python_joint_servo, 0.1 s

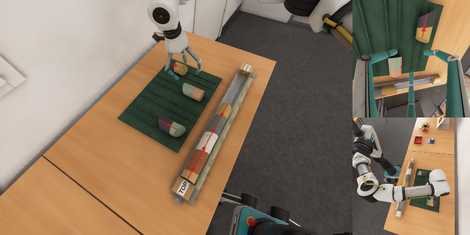R joints 119 50 -121 66 -85 95 -45, 617 -454 88, -17 -26 -95, -51 -80 32, 85, tips 0 -52 200, 41 24 200, -41 24 200. Torso joints 231. Base. Camera 445 49 584, 21 -46 -86, -92 -39 -1
arm.servo_j([2.076, 0.866, -2.107, 1.155, -1.489, 1.652, -0.784])
arm.gripper.move(0.085)
arm.move_thumb(0.000, -0.052, 0.200)
arm.move_index(0.041, 0.024, 0.200)
arm.move_middle(-0.041, 0.024, 0.200)
torso.move(0.231)
base.move(0.000, 0.000, 0.000)

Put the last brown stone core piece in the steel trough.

arm.servo_j([2.048, 0.752, -2.144, 0.963, -1.570, 1.582, -1.174])
arm.gripper.move(0.084)
arm.move_index(0.040, 0.023, 0.200)
arm.move_middle(-0.040, 0.024, 0.200)
